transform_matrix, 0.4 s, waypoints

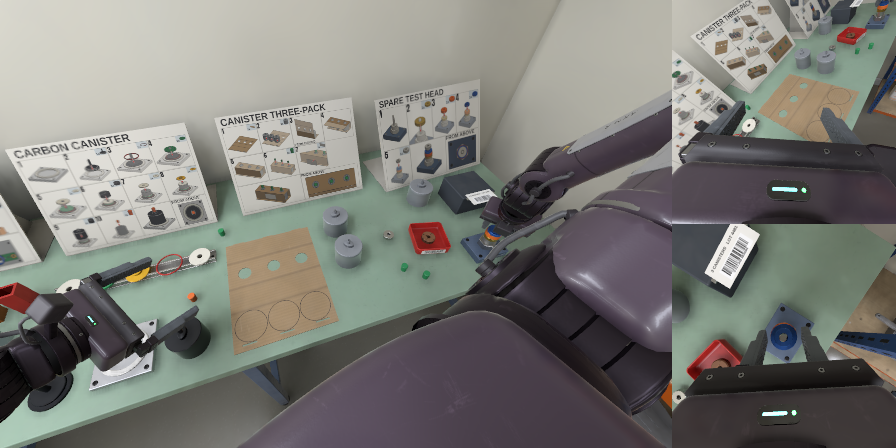R 210 -673 95, 12 -40 -91, -96 -29 0, 48. L 456 49 238, 37 -81 -45, -91 -22 -34, 110. Base. Camera 115 -49 653, 51 -40 -76, -61 -79 0
right matrix: 0.264 -0.957 0.124 0.210 -0.867 -0.292 -0.404 -0.673 0.423 0.000 -0.906 0.095; gripper: 0.048
left matrix: -0.174 -0.913 0.368 0.456 -0.539 -0.225 -0.812 0.049 0.824 -0.339 -0.453 0.238; gripper: 0.110
base: 0.000 0.000 0.000

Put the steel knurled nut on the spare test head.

right matrix: 0.269 -0.955 0.122 0.212 -0.867 -0.296 -0.401 -0.672 0.420 0.002 -0.908 0.115
left matrix: -0.175 -0.913 0.368 0.456 -0.538 -0.225 -0.812 0.048 0.825 -0.340 -0.452 0.238
